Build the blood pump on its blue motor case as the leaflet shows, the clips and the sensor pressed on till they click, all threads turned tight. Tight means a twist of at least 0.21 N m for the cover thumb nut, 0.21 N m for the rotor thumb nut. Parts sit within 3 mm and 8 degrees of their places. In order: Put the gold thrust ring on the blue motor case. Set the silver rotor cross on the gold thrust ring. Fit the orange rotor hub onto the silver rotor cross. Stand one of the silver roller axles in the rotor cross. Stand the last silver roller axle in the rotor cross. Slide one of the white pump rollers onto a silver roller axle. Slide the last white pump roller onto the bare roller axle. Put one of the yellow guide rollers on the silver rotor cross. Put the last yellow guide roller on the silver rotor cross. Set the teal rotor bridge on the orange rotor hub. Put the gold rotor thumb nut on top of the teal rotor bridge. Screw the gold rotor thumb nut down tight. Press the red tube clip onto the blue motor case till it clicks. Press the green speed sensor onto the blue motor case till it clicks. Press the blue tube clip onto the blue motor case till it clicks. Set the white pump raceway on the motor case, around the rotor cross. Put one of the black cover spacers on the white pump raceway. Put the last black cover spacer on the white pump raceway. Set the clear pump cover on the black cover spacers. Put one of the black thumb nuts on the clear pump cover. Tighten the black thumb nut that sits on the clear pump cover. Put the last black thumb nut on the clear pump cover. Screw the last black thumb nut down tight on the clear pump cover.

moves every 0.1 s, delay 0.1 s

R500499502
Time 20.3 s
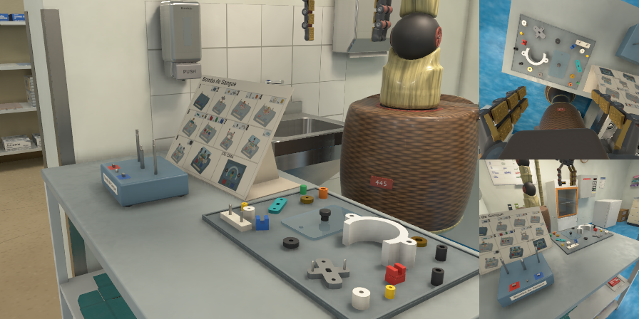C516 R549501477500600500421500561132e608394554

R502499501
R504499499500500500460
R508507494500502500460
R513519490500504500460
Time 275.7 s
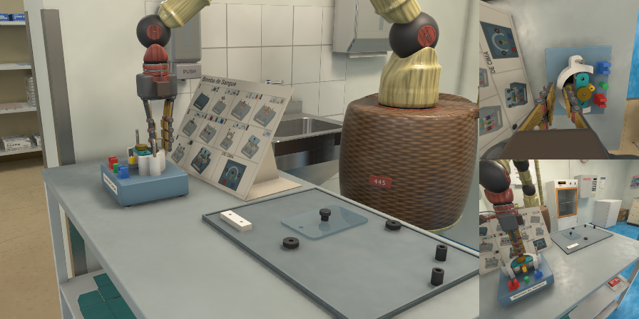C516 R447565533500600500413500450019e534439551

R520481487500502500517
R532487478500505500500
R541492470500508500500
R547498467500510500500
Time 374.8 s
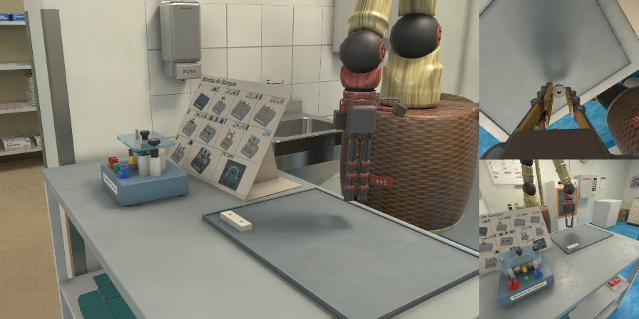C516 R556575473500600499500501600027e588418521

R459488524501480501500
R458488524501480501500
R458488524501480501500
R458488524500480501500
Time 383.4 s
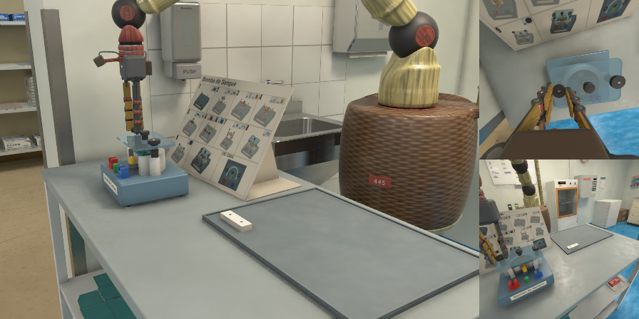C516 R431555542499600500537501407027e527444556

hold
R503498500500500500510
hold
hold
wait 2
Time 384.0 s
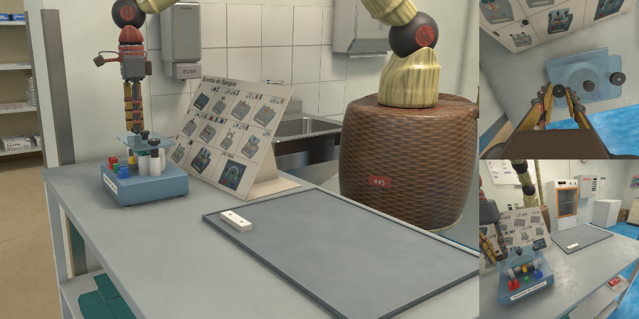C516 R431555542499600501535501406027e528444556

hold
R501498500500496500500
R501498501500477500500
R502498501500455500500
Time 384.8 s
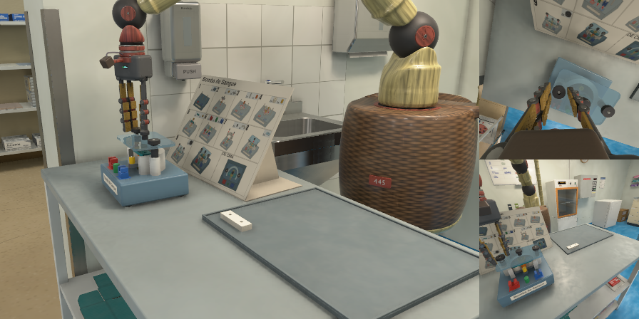C516 R431555542500600500588501453037e528444556

R502498501501441500500
R502497501501441500500
R501497500500441500500
R501498500500441500500
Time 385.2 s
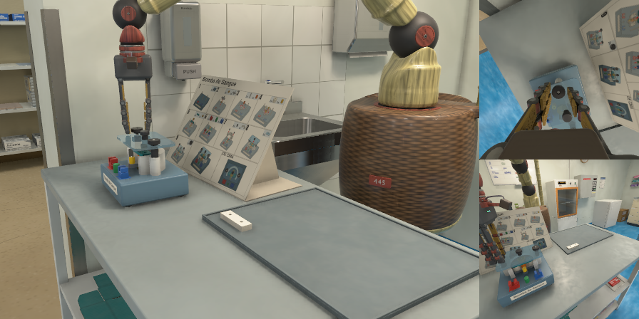C516 R431555542499600501597500524037e528444556

R501498501500441500500
R502498501500441500500
R502498501500441500500
R502498500501441500500
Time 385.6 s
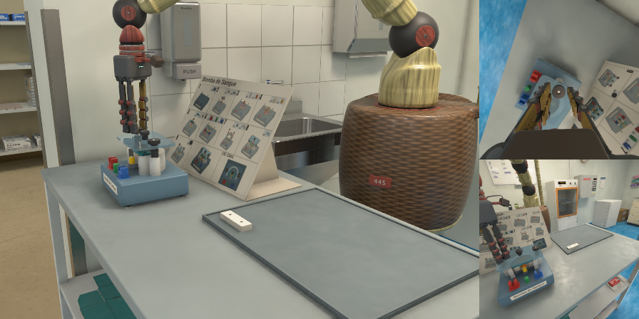C516 R431555542499600500538500592037e528444556

R501498500501441500500
R501498500500441500500
R501498500500441500500
R502498500500441500500
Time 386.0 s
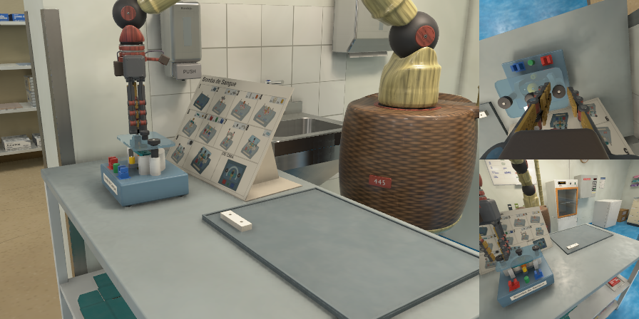C516 R431555542499600500457499590037e528444556

R502498500501441500500
R502498500501441500500
R502498500500440500500
R502498500500441500500
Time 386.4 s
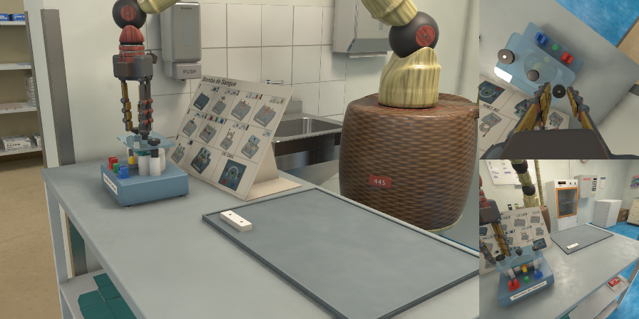C516 R431555542499600501404499529037e528444556

R502498501500441500500
R501498500500441500500
R501498500500441500500
R502498500500441500500
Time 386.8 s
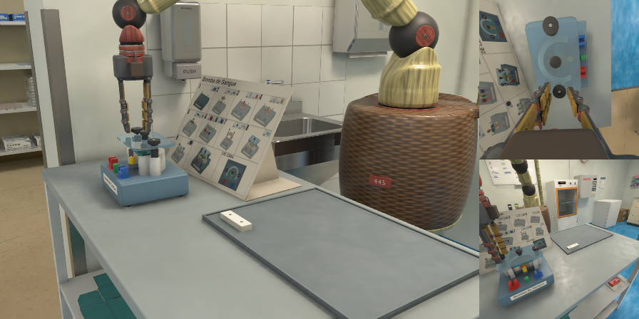C516 R431555542499600500414500448037e527444556

R503498500500441500500
R503497500500445500500
R502498500500464500500
R501498500500485501500
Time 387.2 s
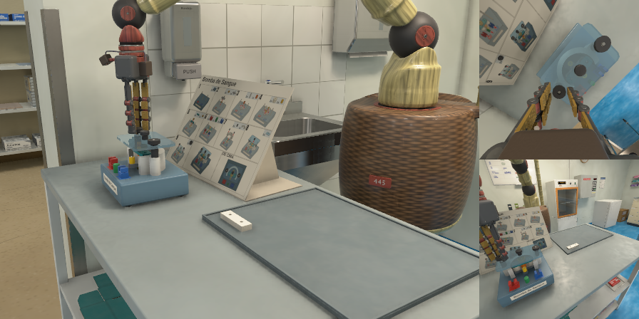C516 R431555542500600500470500404037e527444556

hold
R502497501500500500480
hold
hold
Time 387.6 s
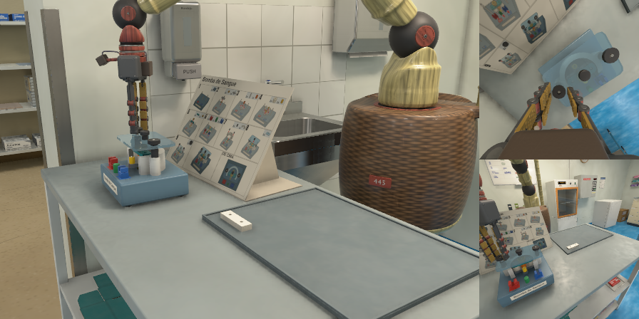C516 R431555542499600500493500400037e528444556

hold
hold
R502498501
hold
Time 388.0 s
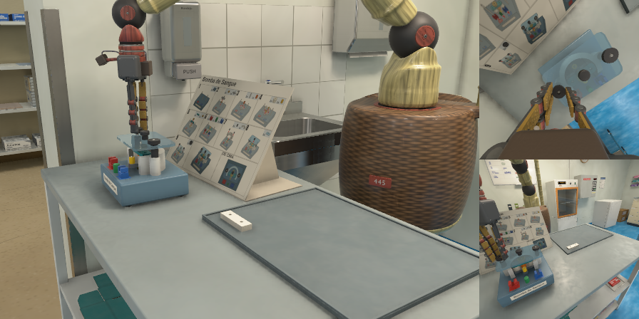C516 R431555542500600500492500400028e527444556

hold
R502498501500504500500
R502498501500523500500
R502498501500545500500
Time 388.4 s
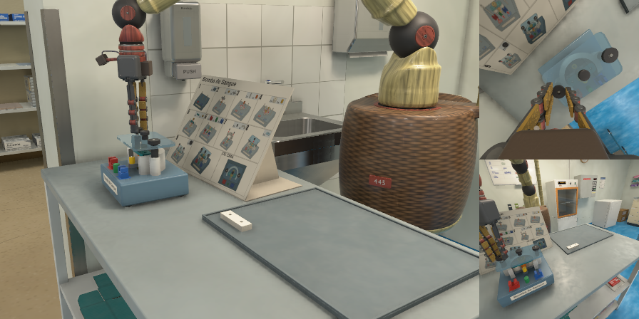C516 R431555542500600500491500400027e527444556

R502498501500557500500
R502498501500559500500
R502498501500560500500
R502498501500560500500
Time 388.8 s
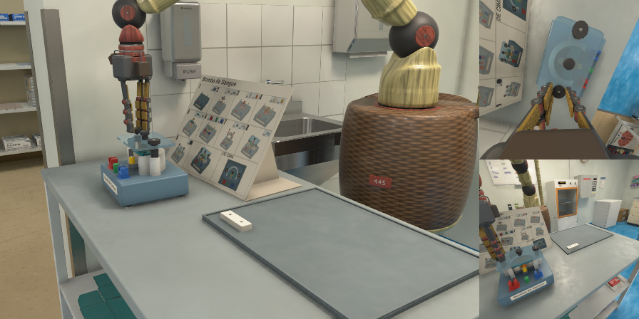C516 R431555542499600500429500430027e528444556

R502498501500560500500
R502498501500560500500
R502498501500560500500
R503498501500560501500
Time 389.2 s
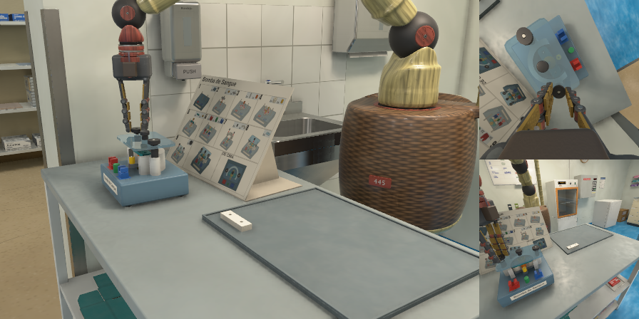C516 R431555542499600500400499506027e527444556

R503498501500560501500
R503498501500559500500
R503498501500559500500
R503498501500560500500
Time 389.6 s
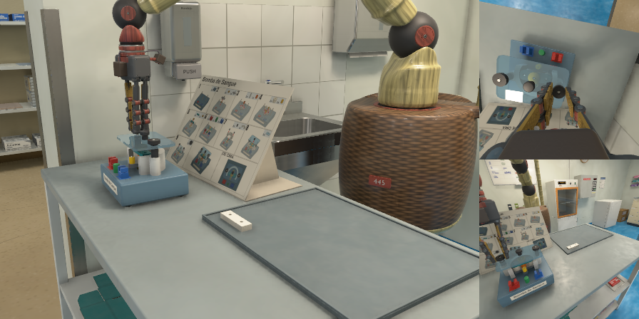C516 R431555542499600500438499578027e528444556

R503498501500560500500
R503498500500560500500
R503498500500560500500
R503498500500560500500
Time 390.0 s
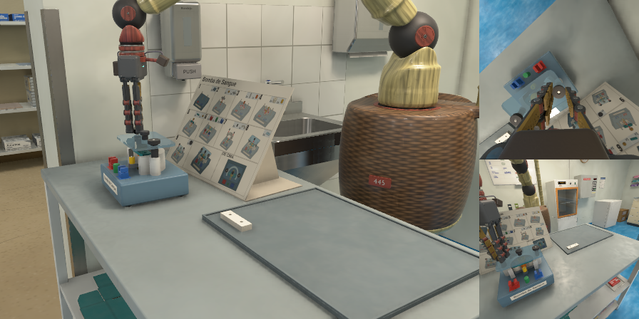C516 R431555542499600501516499599027e528444556

R502498500500560500500
R502498500500559501500
R502498500499559501500
R502498500499559501500
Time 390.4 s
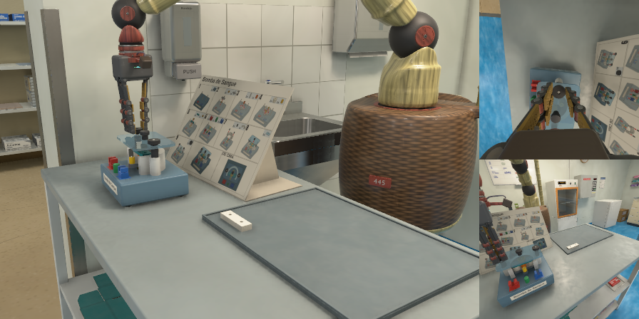C516 R431555542500600501584500554027e527444556

R502498500499560501500
R502498500500559501500
R502498500500559501500
R502498500500559501500
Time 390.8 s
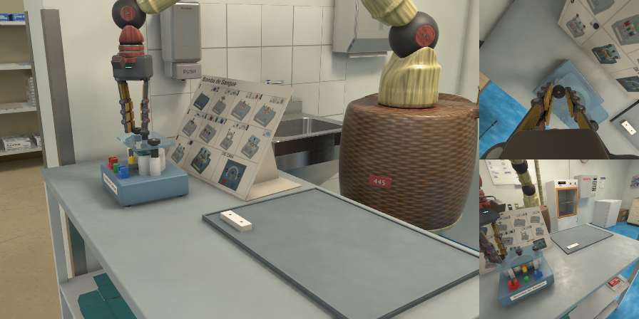C516 R431555542500600501597500474027e527444556

R502498500500559501500
R502498501500556501500
R502498501500536501500
R502498501500515500500
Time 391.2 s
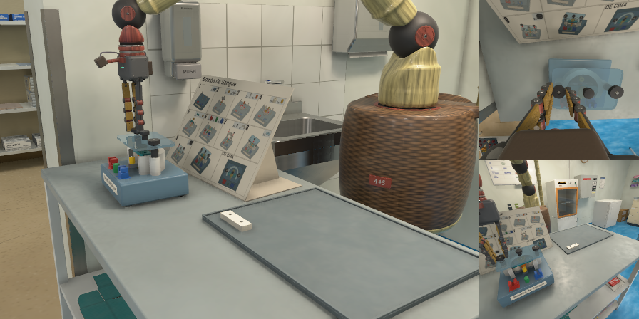C516 R431555542500600500547500412027e527444556

hold
hold
R502498501500499500510
hold
hold
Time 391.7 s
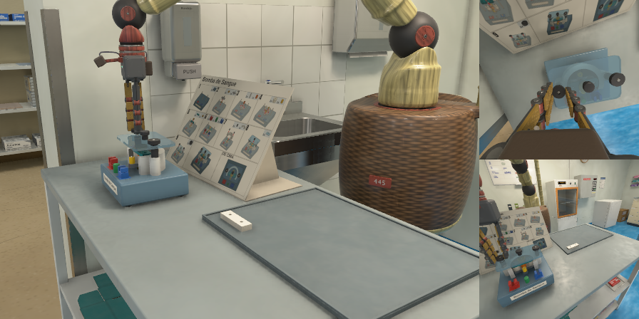C516 R431555542500600500535500406027e527444556

hold
hold
hold
R501498499500496500500
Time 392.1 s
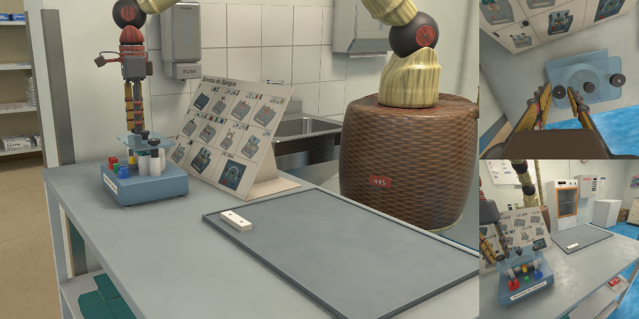C516 R431555542500600500535500406037e527444556

R502498500501477500500
R502498500501456500500
R502498500500444500500
R502497501500441500500
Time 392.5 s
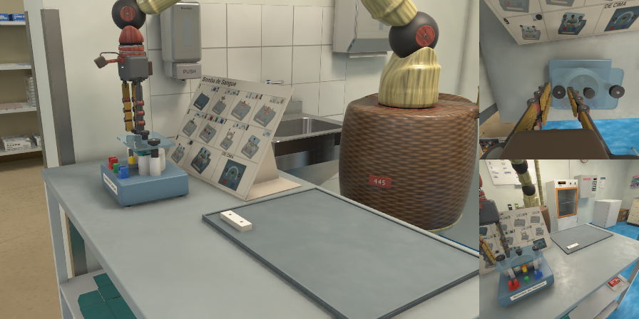C516 R431555542500600501562501421037e527444556

R502498501500441500500
R502498501500441500500
R502498500500441500500
R501498500500441500500
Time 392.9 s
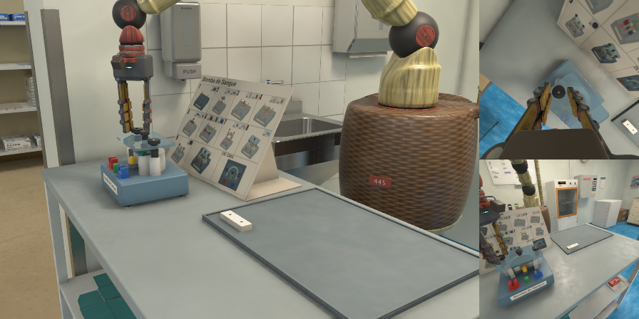C516 R431555542500600501598501482037e527444556

R501498500500441500500
R501498501500441500500
R502497501500441500500
R502498501500440500500
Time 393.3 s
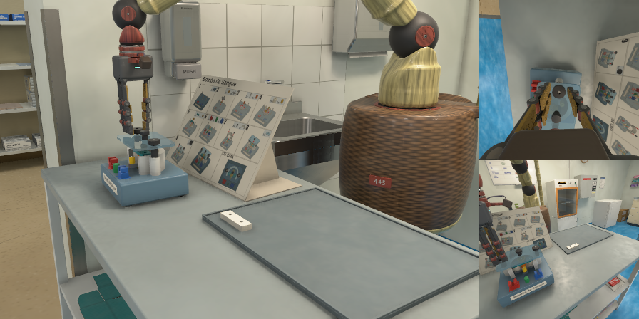C516 R431556542499600501579500561037e527444556

R502498500501440500500
R501498500501441500500
R501498500500441500500
R501498500500441500500
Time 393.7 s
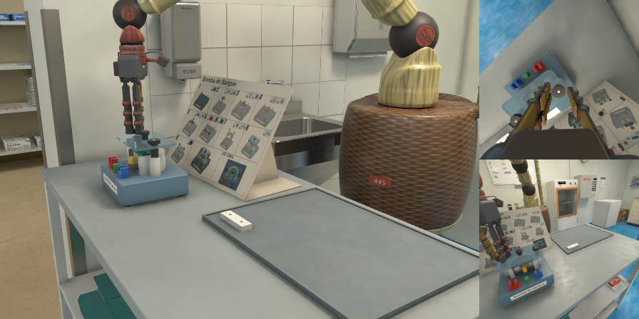C516 R431555542499600501497499600037e528444556

R502498501500441500500
R502498500501441500500
R502498500500441500500
R502498499500441500500
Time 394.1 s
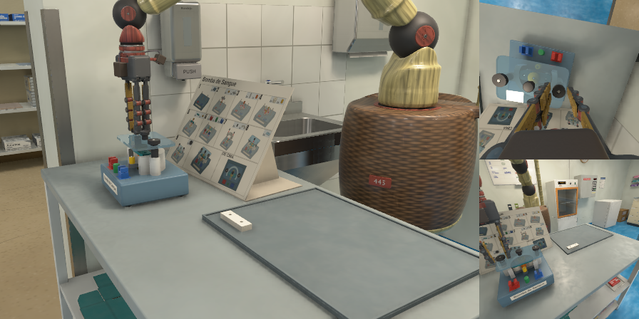C516 R431555543499600500424499565037e528444556

R501498500500441500500
R502498500501441500500
R502498500500441500500
R502498500500441500500
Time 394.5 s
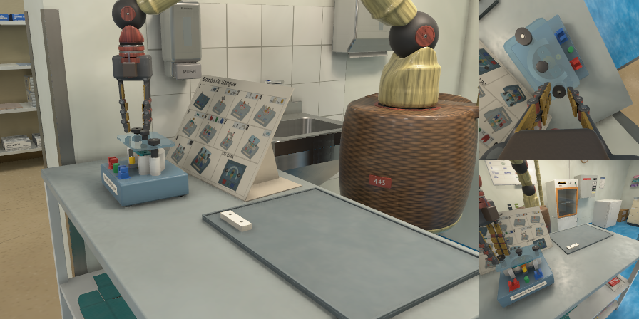C516 R431555542499600500401500487037e527444556

R502498501500441500500
R502498500500441500500
R502497500500441500500
R502497500500445500500
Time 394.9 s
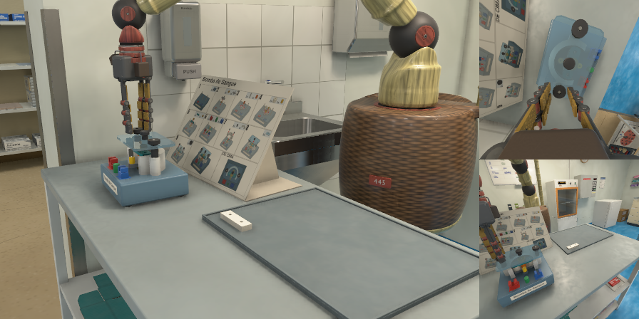C516 R431556542500600500443500418037e527444556

R502498500500464500500
hold
hold
R502497501500500501480
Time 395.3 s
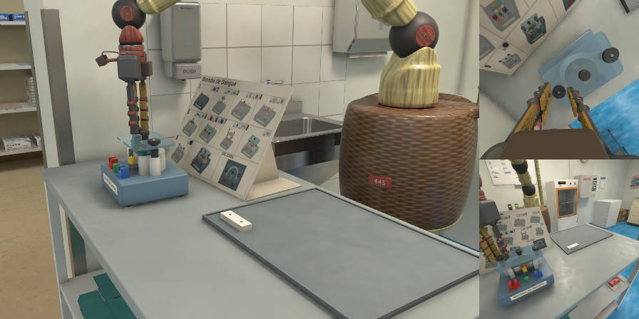C516 R431556542500600500492500400037e527444556

hold
hold
R501498500
hold
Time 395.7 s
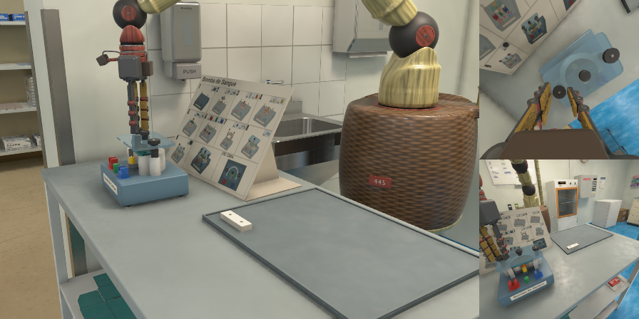C516 R431555542499600500492500400035e528444556

hold
hold
hold
R501498501500504500500
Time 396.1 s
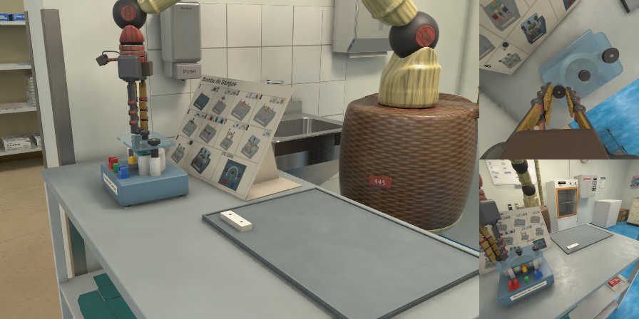C516 R431555542499600500492500400027e528444556

R501498501500523500500
R501498501500545500500
R501498501500557500500
R501498501500559501500
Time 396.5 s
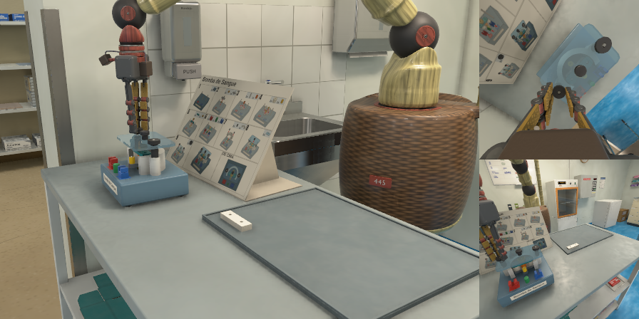C516 R431555542500600500463500407027e527444556

R501498501500560501500
R501498501500560501500
R502498501499560501500
R502498502499560501500
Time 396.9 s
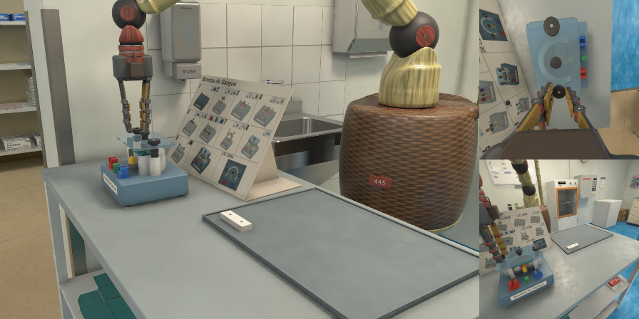C516 R431555542500600501406500465027e527444556

R502498502500560501500
R502498502500560500500
R502498501500560500500
R503498501500560500500
